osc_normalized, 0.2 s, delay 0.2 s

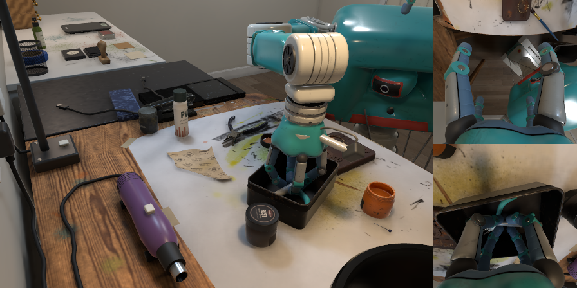R 662 -266 26, -1 -1 -100, 19 -98 1, 14, tips 0 -13 121, 12 0 122, 0 14 122, -13 0 122. L 418 -39 276, 0 0 -100, 0 -100 0, 126, tips 0 73 123, 73 0 123, 0 -73 123, -73 0 123. Camera 1125 -276 369, -83 -22 -52, -26 96 1

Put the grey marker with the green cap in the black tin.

[0.000, 0.000, 0.000, 0.000, 0.000, 0.000, 0.75, 0.000, -0.033, 0.013, 0.061, 0.000, 0.026, -0.003, 0.051, 0.022, -0.051, 0.000, 0.022, 0.000, 0.000, 0.000, 0.000, 0.000, 0.000, -1.00, 0.000, 0.000, 0.000, 0.000, 0.000, 0.000, 0.000, 0.000, 0.000, 0.000, 0.000, 0.000]
